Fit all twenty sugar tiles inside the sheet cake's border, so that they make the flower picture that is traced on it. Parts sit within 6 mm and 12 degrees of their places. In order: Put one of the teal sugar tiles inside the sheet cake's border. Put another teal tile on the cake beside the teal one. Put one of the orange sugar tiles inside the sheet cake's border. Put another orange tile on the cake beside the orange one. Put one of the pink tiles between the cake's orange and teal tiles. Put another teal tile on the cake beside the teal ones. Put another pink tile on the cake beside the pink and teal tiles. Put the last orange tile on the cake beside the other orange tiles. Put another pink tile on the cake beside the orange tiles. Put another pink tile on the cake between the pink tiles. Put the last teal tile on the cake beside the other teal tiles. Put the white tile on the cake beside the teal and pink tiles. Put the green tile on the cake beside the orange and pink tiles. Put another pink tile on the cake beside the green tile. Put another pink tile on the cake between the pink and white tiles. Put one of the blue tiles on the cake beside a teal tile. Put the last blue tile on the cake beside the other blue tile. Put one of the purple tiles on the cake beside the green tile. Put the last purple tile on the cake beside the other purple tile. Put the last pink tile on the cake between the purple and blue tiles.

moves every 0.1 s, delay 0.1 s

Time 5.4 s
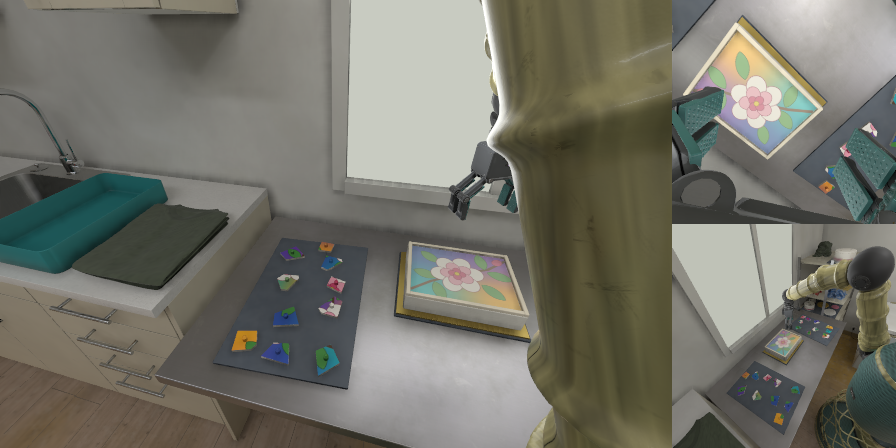C535 R580582378500600500403500477112e517465295 E487535

hold
hold
E492507
E469525
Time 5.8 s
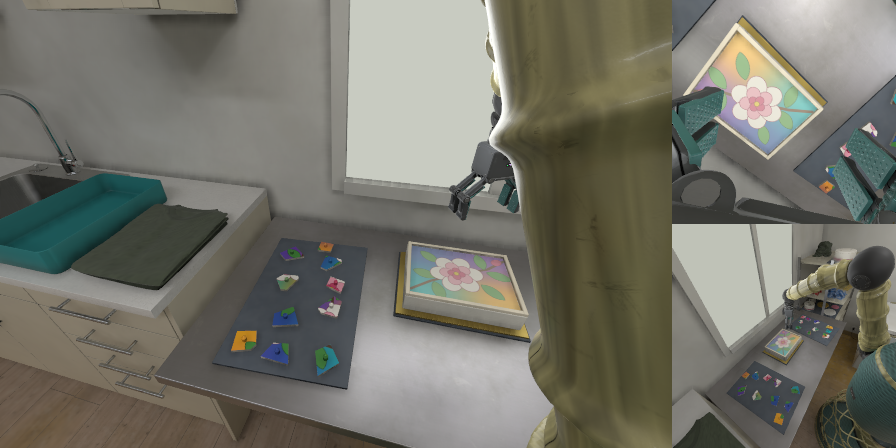C535 R580582378499600500403499477112e517465295 E487535

E443547
E428559
E437552
hold
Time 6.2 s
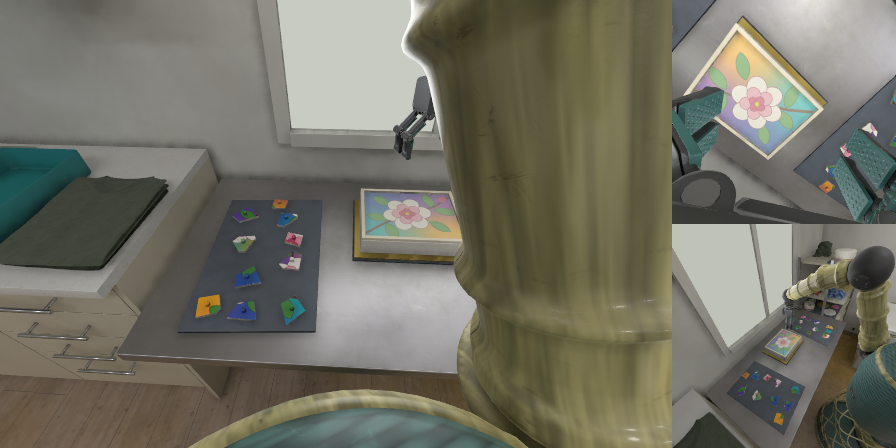C545 R544578394499600500410499457112e502461299 E474545

hold
hold
hold
hold
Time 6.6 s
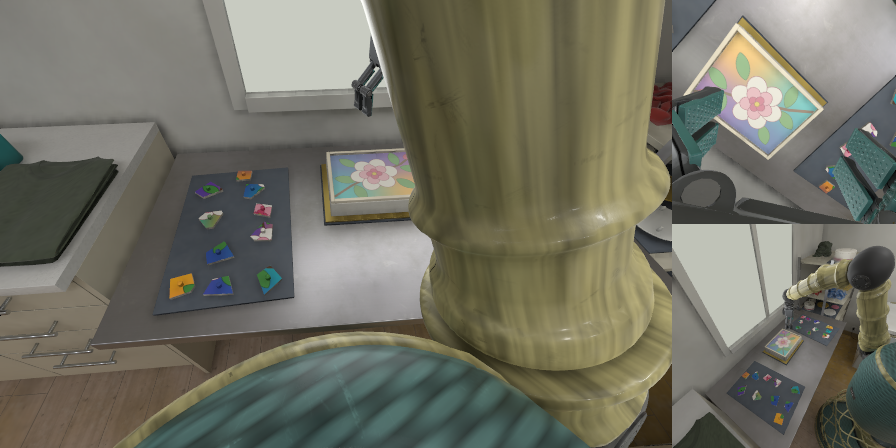C550 R528576398499600500414499448112e495459299 E468550

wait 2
R488499496499503499500
R475498492498505499500e489501489
R458496487497508499500e501495484
R448495484496511498500e508491482
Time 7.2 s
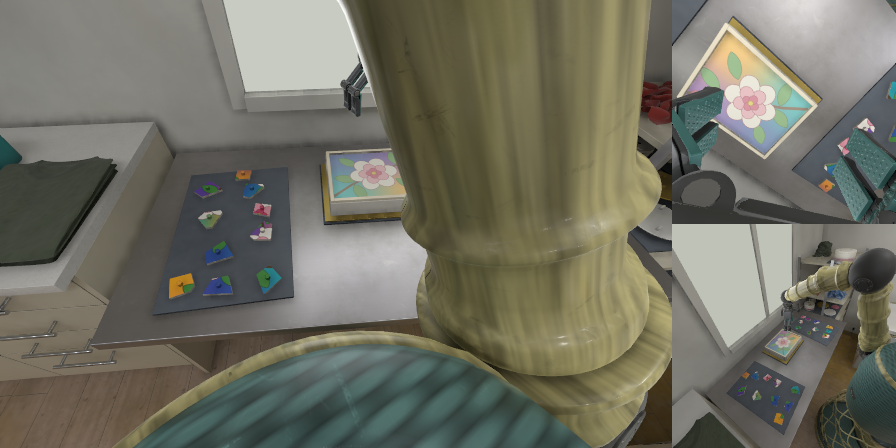C550 R521576396500600498412499453112e492460297 E468550

R443495482496513498500e505493483
R440495482495513499500e502495486
R438495482495513499500e502497490
R439495482495513500500e511495497
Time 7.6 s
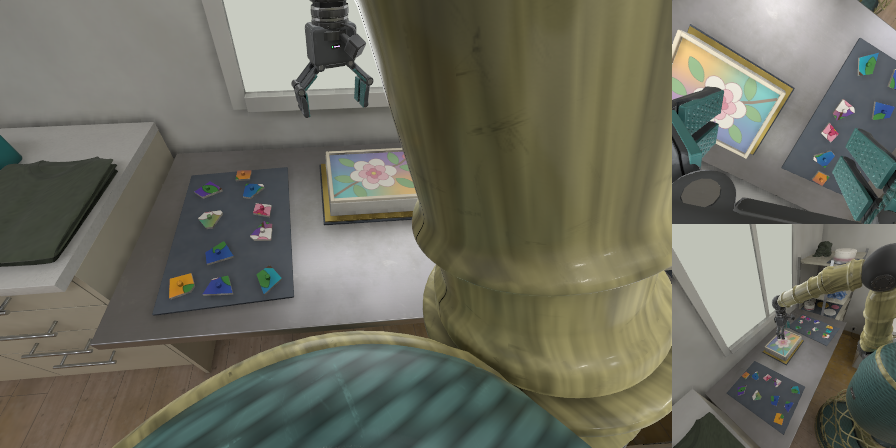C550 R497573389503600491405500470112e493457290 E468550

R440495482495513500500e514495502
R440495482494513500500e511496505
R439495481494513501500e509498509
R438495481495513501500e510499512
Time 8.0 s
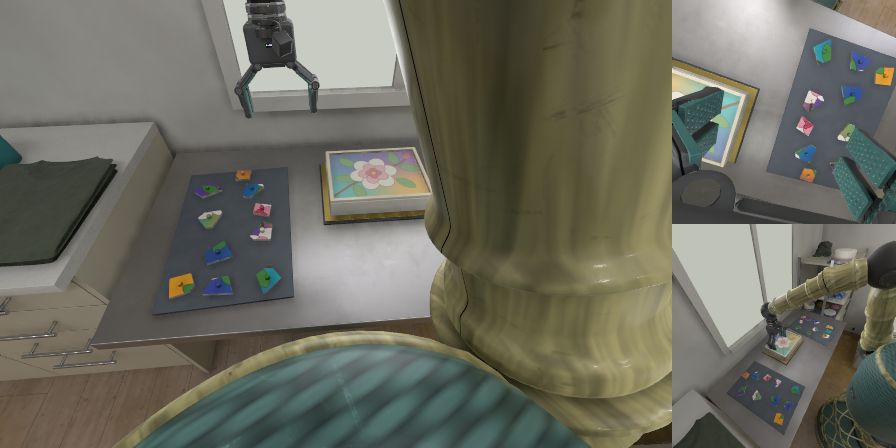C550 R471571381503599484401501489112e496456289 E468550

R439495481495513501500e505501513
R440495482494513502500e500503513
R440495483494513502500e502504517
R443496484495512502500e499505516
